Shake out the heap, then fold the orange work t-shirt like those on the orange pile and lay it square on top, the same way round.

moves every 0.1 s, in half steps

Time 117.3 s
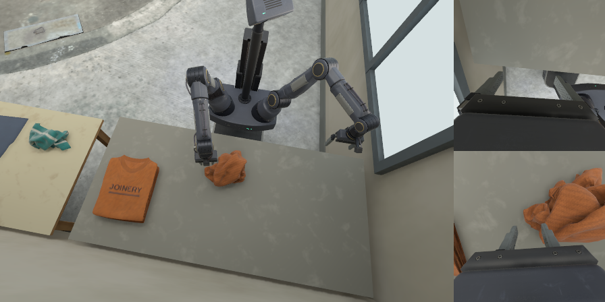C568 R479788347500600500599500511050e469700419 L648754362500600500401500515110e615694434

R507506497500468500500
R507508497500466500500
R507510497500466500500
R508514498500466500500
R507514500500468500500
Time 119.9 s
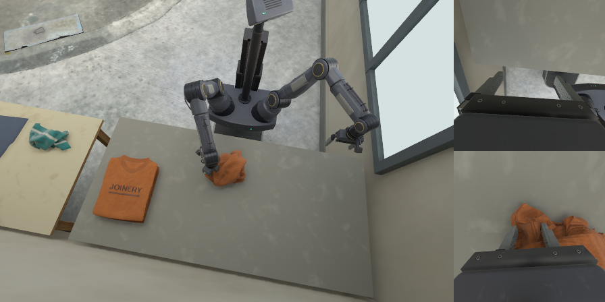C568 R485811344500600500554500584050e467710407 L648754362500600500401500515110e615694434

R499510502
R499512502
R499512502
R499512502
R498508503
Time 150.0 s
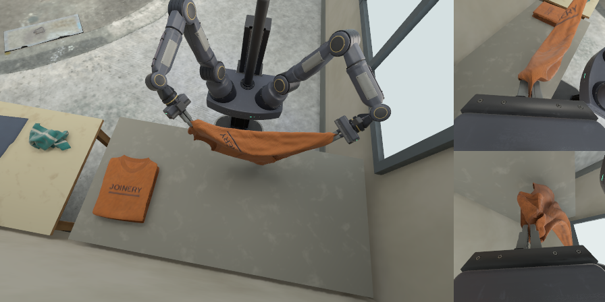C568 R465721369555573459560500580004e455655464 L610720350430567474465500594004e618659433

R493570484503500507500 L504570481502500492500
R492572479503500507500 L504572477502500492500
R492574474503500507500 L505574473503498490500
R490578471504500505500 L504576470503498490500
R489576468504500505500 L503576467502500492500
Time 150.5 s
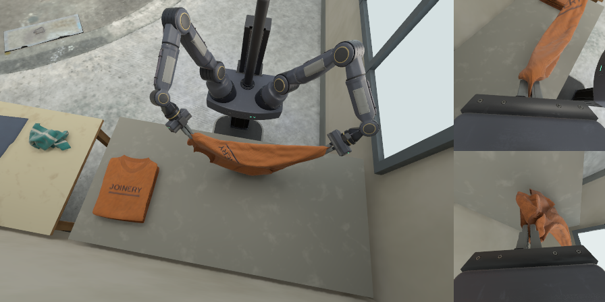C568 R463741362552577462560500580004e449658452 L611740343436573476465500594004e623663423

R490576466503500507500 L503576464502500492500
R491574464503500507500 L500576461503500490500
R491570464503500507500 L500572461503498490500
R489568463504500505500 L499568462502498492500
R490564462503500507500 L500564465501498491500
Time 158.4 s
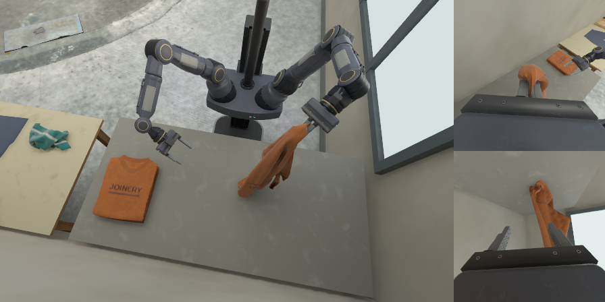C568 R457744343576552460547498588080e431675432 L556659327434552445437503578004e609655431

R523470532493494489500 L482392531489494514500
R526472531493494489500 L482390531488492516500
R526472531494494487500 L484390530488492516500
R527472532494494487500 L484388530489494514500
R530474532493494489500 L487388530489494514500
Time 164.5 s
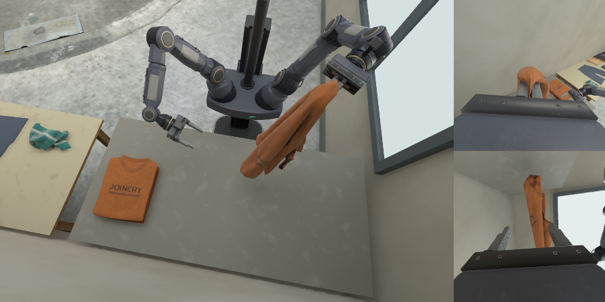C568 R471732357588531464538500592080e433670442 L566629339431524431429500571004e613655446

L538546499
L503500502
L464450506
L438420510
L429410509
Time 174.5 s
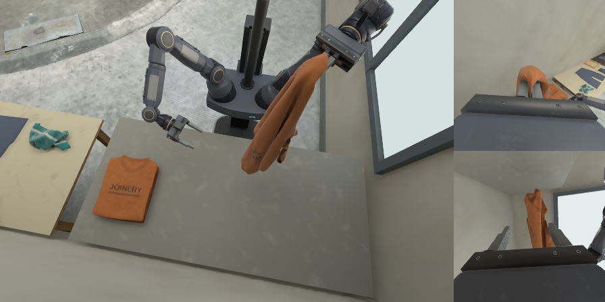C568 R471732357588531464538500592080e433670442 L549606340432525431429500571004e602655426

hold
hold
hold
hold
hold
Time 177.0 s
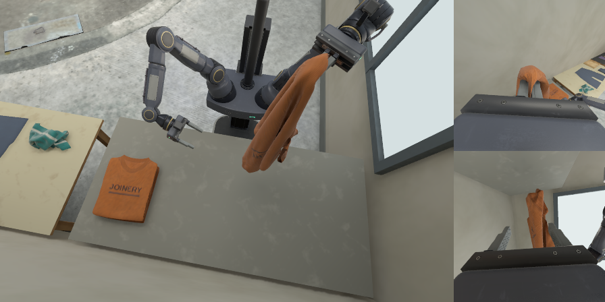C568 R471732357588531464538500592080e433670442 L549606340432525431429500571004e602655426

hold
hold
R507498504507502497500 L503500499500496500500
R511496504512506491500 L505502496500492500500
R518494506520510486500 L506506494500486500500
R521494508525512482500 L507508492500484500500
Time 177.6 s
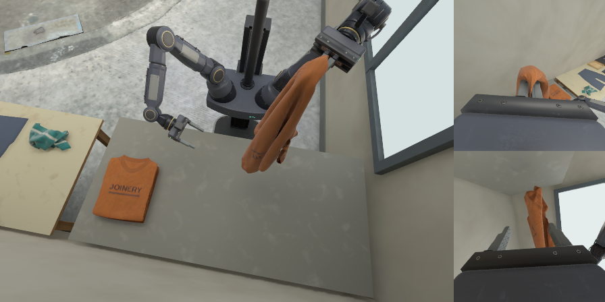C568 R473732358588529463541490590080e433669442 L549607339435525428426500567004e603654427

R524492507526512480500 L508510491500482500500
R523492504526512480500 L508508491502482501500
R523494504527512481500 L508508491502482501500
R524494507528512480500 L509510489500482500500
R524494507528512480500 L508510491500482500500
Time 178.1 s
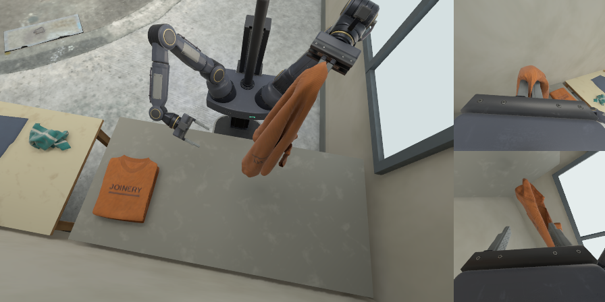C568 R479730359588523459547461580080e435668443 L551610336447526419416499555004e604654430

R522494506526512480500 L510510492501482498500
R523494504526512480500 L510508492503482499500
R523492504526514480500 L508510491502482501500
R525492505527512481500 L508510491500482500500
R525492505527512481500 L510510492500482500500
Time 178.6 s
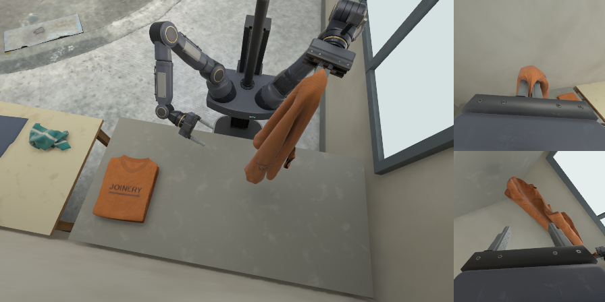C568 R484729360587518454546436562080e437666445 L553613333460527412409499541004e603654431

R523494504528512480500 L510508492500482500500
R523494504526512480500 L507510492501484498500
R523494504526512480500 L508510491501484498500
R526494504527512481500 L510510492502482501500
R524494503527512481500 L510510492502482501500
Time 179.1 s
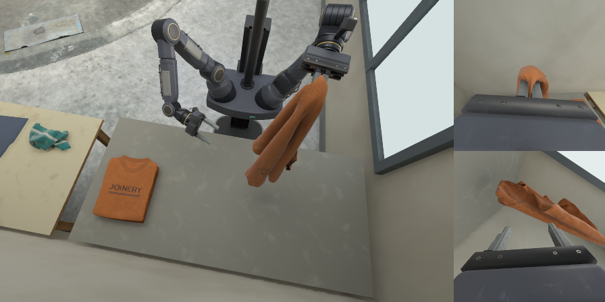C568 R490728360585515449538416538080e439664446 L555616330474528408404499527004e602653431

R526494504528514480500 L507512492501482498500
R524494503527514479500 L508512491501482498500
R524496503526512480500 L510510492500482500500
R524496503526512480500 L510510492502482501500
R524494503527512481500 L509510493502482501500
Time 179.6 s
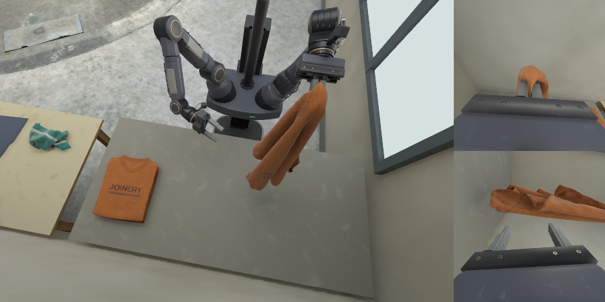C568 R496727360581513442525404512080e442663448 L556619327489530405401499512004e599653430

R524494503527512481500 L509510493500482500500
R524496503527512481490 L509510493500482500500
R524496503525512478500 L509512493501482498500
R526494504524510475500 L510512492503482499500
R525494501523508477500 L507510492502484501500
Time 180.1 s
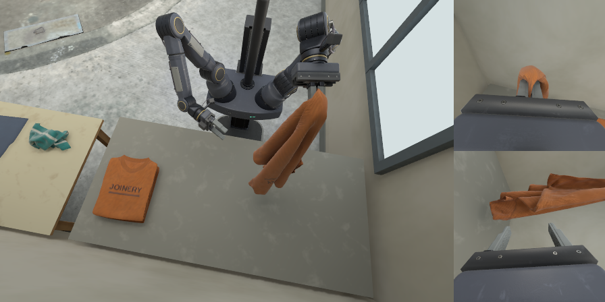C568 R502726360577513437506401487079e444661449 L558623324504531405400500496004e595653428

R527492502522506474500 L509510493502482501500
R527492502522508474500 L509512493502482501500
R524494503522508474500 L509512493502482501500
R524494503522508474500 L509512493502482501500
R527494502522508474500 L509512493502482501500
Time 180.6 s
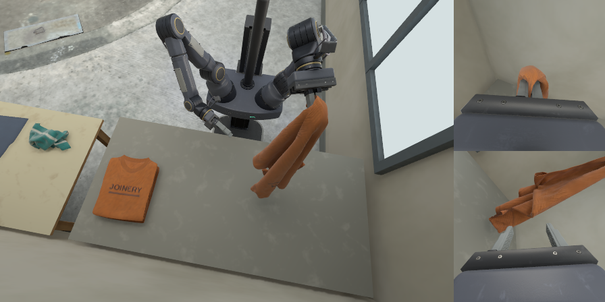C568 R509724360575508434482407467070e444661447 L560626322518533407402499481004e590653425

R528494503522508474500 L509512493502482501500
R527494502522508474500 L509512496502482501500
R527492502522506474500 L508512495502482501500
R525494501522506474500 L509512493502482501500
R526494499522508474500 L509512493502482501500
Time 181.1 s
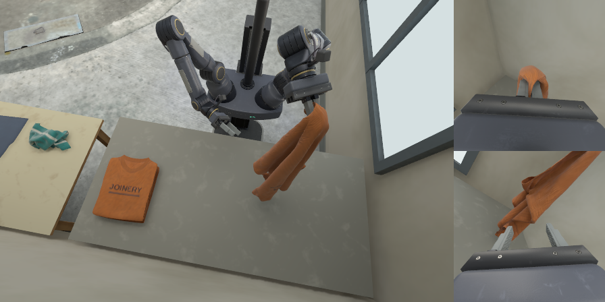C568 R515723360572505431459423451070e444662444 L562630320532535412406499466004e584653422

R528494500522508474500 L510514494502482501500
R527494502522508474500 L510514494502484501500
R527494502522508474500 L509512496502484501500
R528494500521508473500 L508512495502482501500
R528494500522508474500 L508512495502482501500
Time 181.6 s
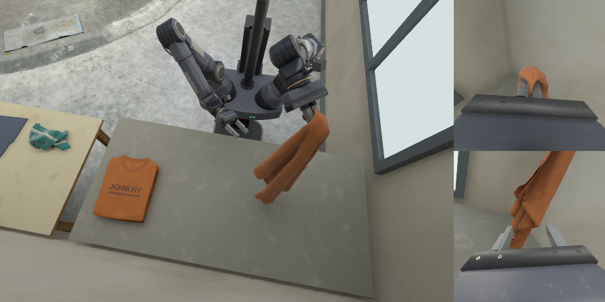C568 R522722360568503427439446442070e445662440 L564633318544537418412499452004e577655418

R528496500524508472500 L509514493502482501500
R528494500522508474500 L509514496502482501500
R528496500522508474500 L508514495502482501500
R528494500522508474500 L508514495502482501500
R528494500522506474500 L508514495502482501500
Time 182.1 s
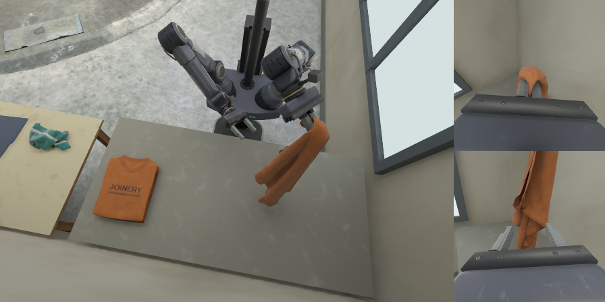C568 R529721359563503423425475438070e447663435 L565637315556539427421499439004e570658412

R528494500522506474500 L508514495502482501500
R523498500518506478500e532488489 L505510499502486501500
R516498500511504486500e550476502 L504506500500490500500
R510496503504502493500e539478509 L505502503500494500500
hold
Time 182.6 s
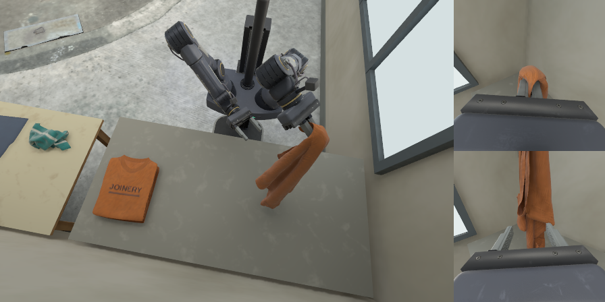C568 R534720359561503421421496439070e455660434 L567640314563540433427499431004e564662407

R499498502
hold
hold
hold
hold
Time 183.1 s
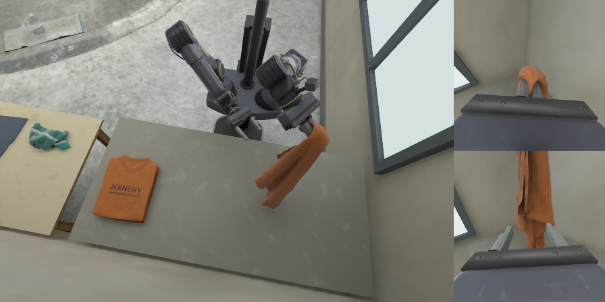C568 R534720359561503421421496439070e455660435 L566640314563540434428500431004e564662406

hold
hold
hold
hold
hold
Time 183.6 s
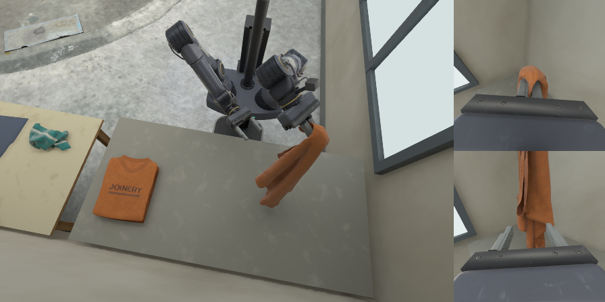C568 R534720359561503421421496439070e455660435 L566640314563540434427500431004e564662406

hold
hold
hold
hold
hold
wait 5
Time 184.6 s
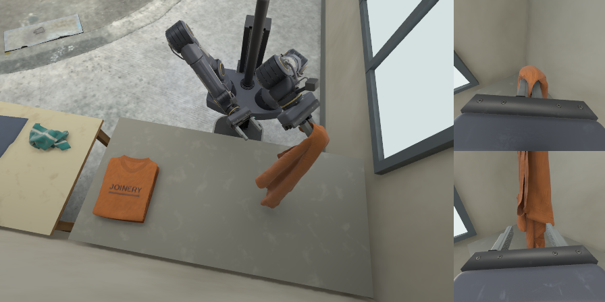C568 R534720359561503421421496439070e455660435 L566640314563540434427500431004e564662406

R511500497502502501490e535486504
R518502492503502502500e568474510
R525498489e588470517
R523496488501502503500e591474519
R524496486501504503500e597478520
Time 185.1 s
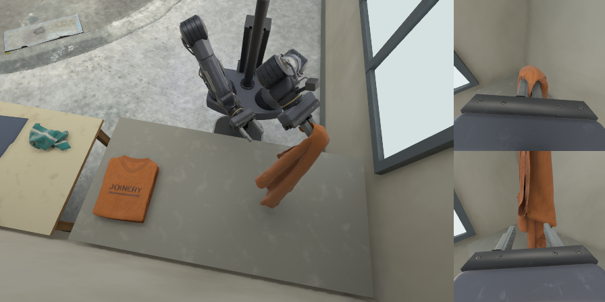C568 R538720356560506420420496440060e471654438 L567640314563540434428500431004e564662406

R524496486501504503500e598484523
R524498486501504503500e599492526
R530498481502504504500e621500532
R540498472504506505500e644510539
R546496465504506505500e650524538
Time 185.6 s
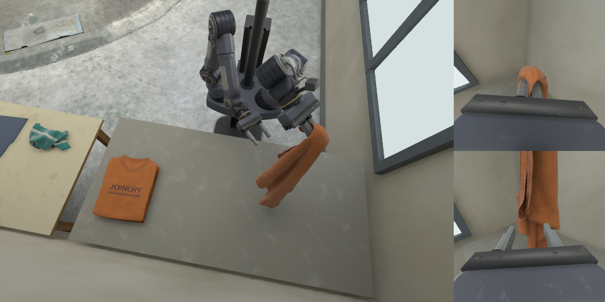C568 R545720351557509418418496442060e500653445 L566640314563541434428500431004e564662406

R548494461502508504500e633536530
R546496458502508504500e611540521
R543498458502506504500e587540510
R540500456502506504500e568536499
R538500455502506504500e554534488
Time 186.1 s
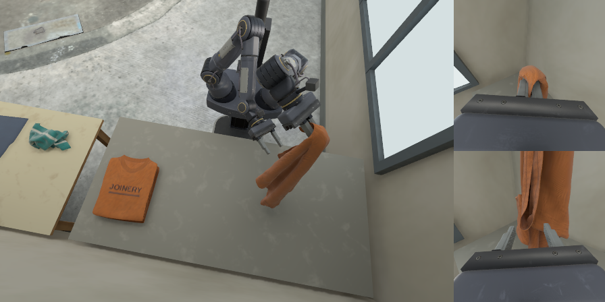C568 R557720339552513416416494447060e526662450 L567640314563541434427500431004e564662406

R535500453e544532480
R531502451e538532471
R525502457500502500500
R519502467
R510500483
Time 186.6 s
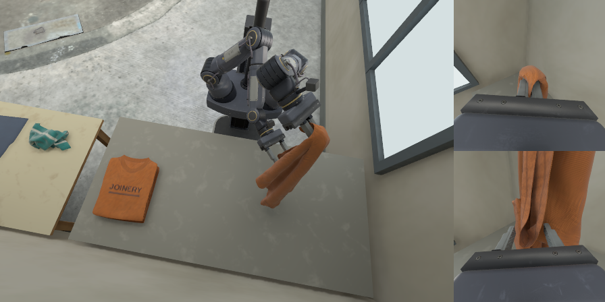C568 R566720328550515415414494449060e535669444 L567640314563541434427500431004e564662406

R503498495
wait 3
R498498503500500500460
R498498503500500500460
R499498502500500500460
hold
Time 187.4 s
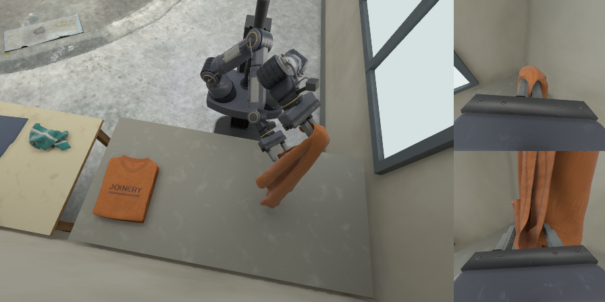C568 R566720327550515415414494449051e535669443 L567640314563541434427500431004e564662406

R499498502498500499460
R498498503498500499463
hold
hold
hold
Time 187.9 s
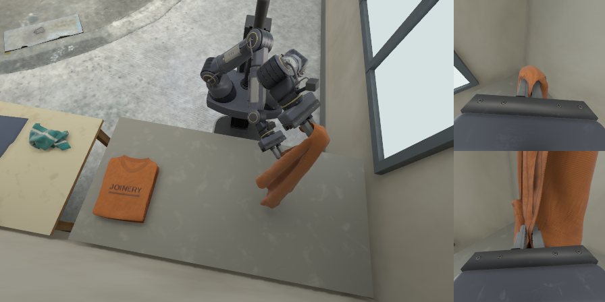C568 R566720327550514415414494449004e535670443 L567640314563541434427500431004e564662406

hold
hold
hold
hold
hold
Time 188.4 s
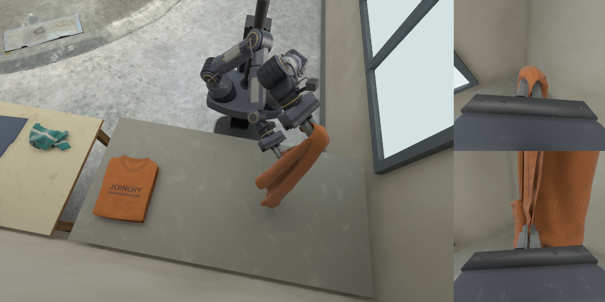C568 R566720327550514415414494449003e535670443 L567640314563541434427500431004e564662406

hold
hold
hold
hold
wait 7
R487490513503498507500 L512500500500502500500
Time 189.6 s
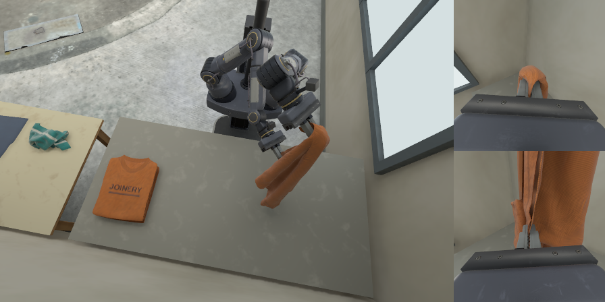C568 R566720327550514415414493449003e535670443 L567640314563541433427500431004e564662406

R472478523505496515500 L525502494500504500500
R458464536508492521500 L540502491500506500500
R451456543512488526500 L545504487500508500500
R448454544512488526500 L547506488500510500500
R450458540512488526500 L542504488500510500500
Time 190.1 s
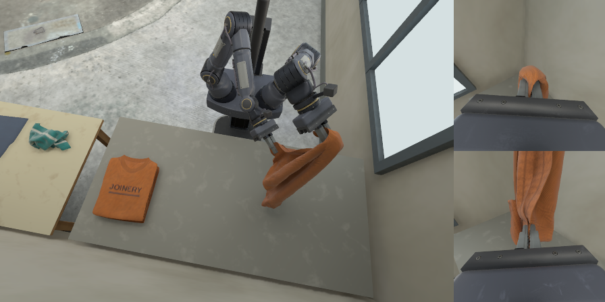C568 R555711336552532421421482441003e511655448 L578642310558541430423500436004e575658410

R463472531510490522500 L530502492
R473476521507494516500 L517500494498504499500
R483476513501496510500 L507500497
R489474510499496506500 L509498501500502500500
R490480513500494507500e495496516 L511498502
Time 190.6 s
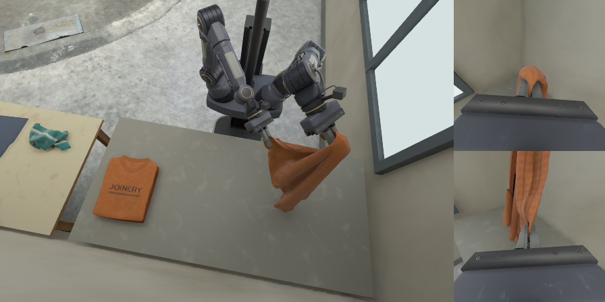C568 R549705339552540424426476437003e485651448 L582642309556541428421500439004e580657412

R490486513504496509500e507496520 L511500502500502500500
R484488511504498509500 L507500500
R483484513504496509500 L508500498500504500500
R474466520505492515500 L512498495500506500500
R463450527507490520500e511498544 L517496494499508502500
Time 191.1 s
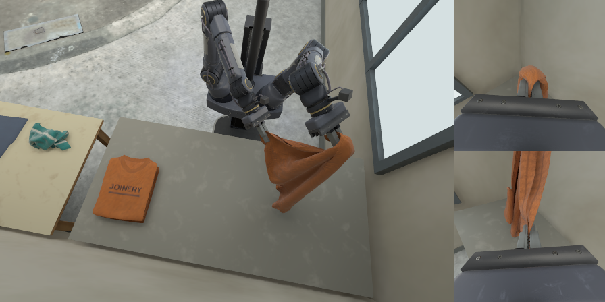C568 R544699343551548428432471432003e488650455 L585643307553541426419500442004e582657413

R457438530506488522500 L516498493500510500500
R453434528503488518500 L514498492502510501500
R456430527501488517500 L511498493502510501500
R459432527502488515500 L511498493502512501500
R459428527502488515500 L511498493502512501500
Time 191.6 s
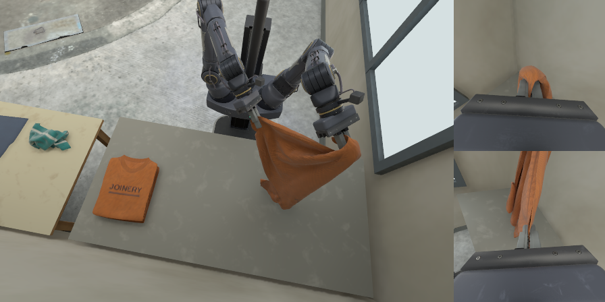C568 R533682350549558435445463425003e483650463 L588643304545543422413500450004e587656414

R460426525501488514500 L510498494502510501500
R462424524500488516500 L509498493502510501500
R462422521501488517500 L506498494502512501500
R464420521502486515500 L506498494502512501500
R466420517502486515500 L505498496502510501500
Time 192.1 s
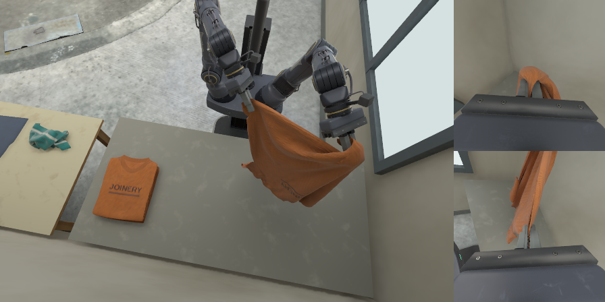C568 R523662354548566441459458419003e481650462 L590643302537545419409500459004e590657414

R466416517501488514500 L505498496502510501500
R469418517501488514500 L502498497502510501500
R476432514500490512500 L502498497502508501500
R483450509501492510500 L501498498502506501500
R490472506
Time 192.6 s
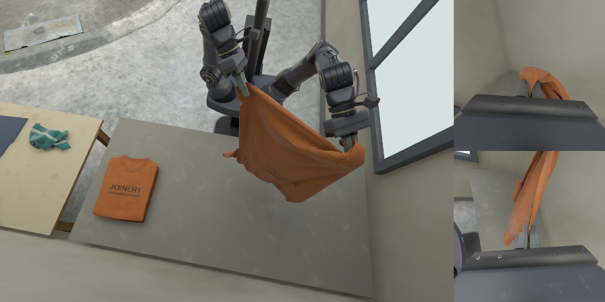C568 R517645357545571446471455416003e486650452 L590643301530547417406500466004e592657413

hold
hold
hold
hold
L504500500
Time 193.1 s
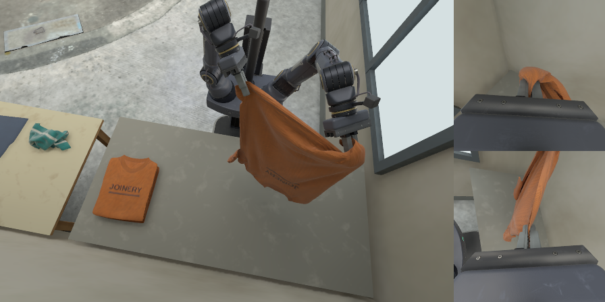C568 R517645357545571446471455416003e487651450 L590643301530547417406500466004e592657413

hold
hold
hold
hold
hold
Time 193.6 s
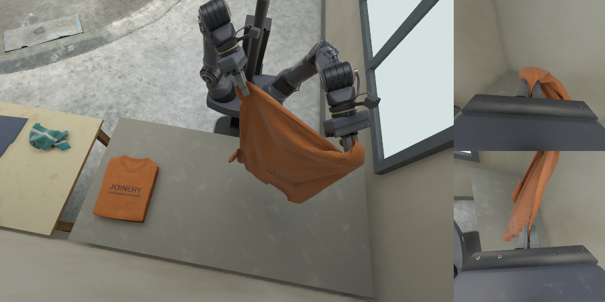C568 R517645357545571446471455416003e487651450 L590643301530547417406500466004e592657413

hold
hold
hold
hold
hold
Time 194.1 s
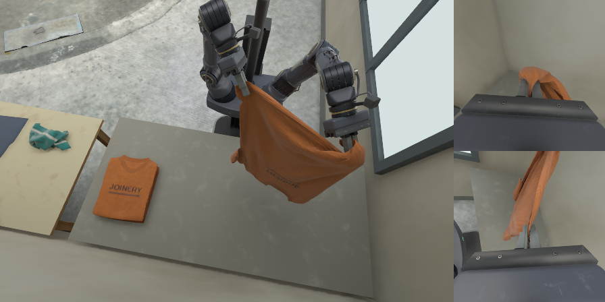C568 R517645357545571446471455416003e487651450 L590643301530547417406500466004e592657413

hold
hold
hold
hold
hold
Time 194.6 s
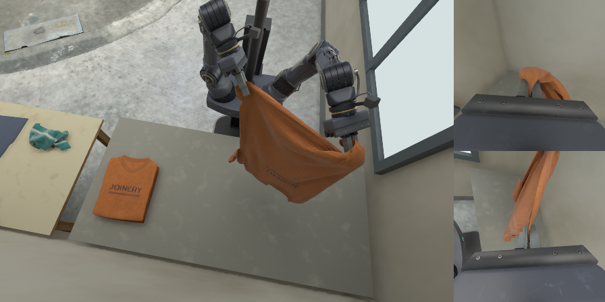C568 R517645357545571446471455416003e487651450 L590643301530547417406500466004e592657413

hold
hold
hold
hold
hold
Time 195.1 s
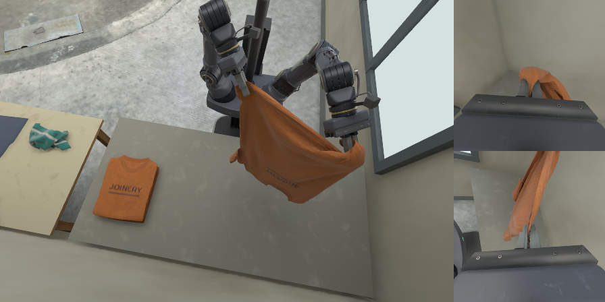C568 R517645357545571446471455416003e487651450 L590643301530547417406500466004e592657413

hold
hold
hold
hold
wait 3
R500498504
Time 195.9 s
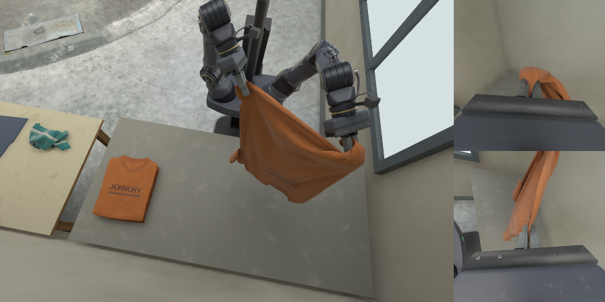C568 R517645357545571446471455416003e487651450 L590643301530547417406500466004e592657413

R508498498
R526494504 L512494514
R568470566e494496534 L557470576
R609442641e490492568 L605440644
R595442642 L597442641
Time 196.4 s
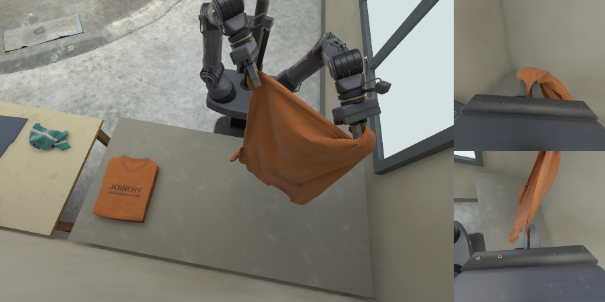C568 R529639368545571446471455416003e487650456 L600638314530547417406500466004e601654426

R547472574 L548474572
R472516458 L470520457
R410550373 L411550371
R390560351 L394560349
R424538404 L432540404
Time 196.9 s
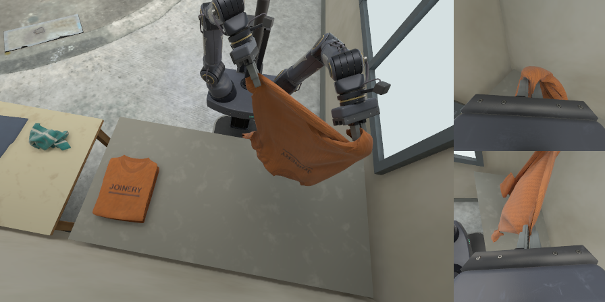C568 R523643359545572447471455416003e486651451 L593642305531548418406500465004e594656416

R488502493 L496500495
R568458601e481494547 L572452606
R610436660 L614430665
R583450626 L591448628
R524486538 L529488538
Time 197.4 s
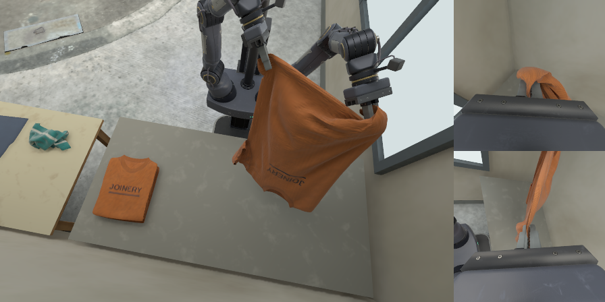C568 R535636378544571445471454416003e484650458 L606634324530546416406499466004e605654432

R446532419 L446532422
R391560347 L393558351
R395554363 L401554365
R444526434 L454526436
hold
